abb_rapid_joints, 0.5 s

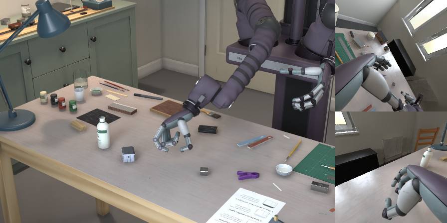R joints -45 105 -69 56 34 14 93, 840 -4 51, 48 36 -80, 59 -81 0, 19, tips 15 17 121, 15 67 122, 7 35 78, -9 32 68, -22 32 61. L joints 11 19 -24 129 126 45 -63, 578 256 263, 67 -72 -19, -61 -68 41, 114, tips 15 24 137, 21 -109 141, 4 -109 141, -13 -110 136, -28 -111 118. Torso joints 538. Camera 2006 874 889, -72 -55 -43, -61 79 -2
T_ROB_R: MoveAbsJ [-44.6,104.9,-69.1,56.4,33.9,13.6,92.8], vmax, fine, tool0;
T_ROB_R: g_MoveTo 19.1;
T_ROB_R: Set_thumb [15.2,17.1,121.1];
T_ROB_R: Set_index [15.1,67.1,122.2];
T_ROB_R: Set_middle [6.6,35.2,78.0];
T_ROB_R: Set_ring [-9.1,32.2,68.4];
T_ROB_R: Set_little [-22.2,31.5,61.0];
T_ROB_L: MoveAbsJ [10.6,19.1,-24.1,128.6,126.0,44.8,-63.4], vmax, fine, tool0;
T_ROB_L: g_MoveTo 114.2;
T_ROB_L: Set_thumb [15.0,24.4,137.4];
T_ROB_L: Set_index [21.1,-109.3,140.6];
T_ROB_L: Set_middle [4.0,-109.3,140.5];
T_ROB_L: Set_ring [-12.6,-110.0,135.9];
T_ROB_L: Set_little [-28.0,-111.1,118.1];
Set_torso [538.5];

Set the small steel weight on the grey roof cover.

T_ROB_R: MoveAbsJ [-51.8,114.8,-76.4,49.2,27.4,26.8,118.7], vmax, fine, tool0;
T_ROB_R: g_MoveTo 21.5;
T_ROB_R: Set_thumb [15.0,15.1,120.8];
T_ROB_R: Set_index [15.1,68.7,122.1];
T_ROB_R: Set_middle [6.6,35.3,80.3];
T_ROB_R: Set_ring [-9.1,31.7,70.7];
T_ROB_R: Set_little [-22.2,31.9,62.7];
T_ROB_L: MoveAbsJ [10.6,19.2,-24.1,128.6,126.2,44.9,-63.5], vmax, fine, tool0;
Set_torso [539.3];
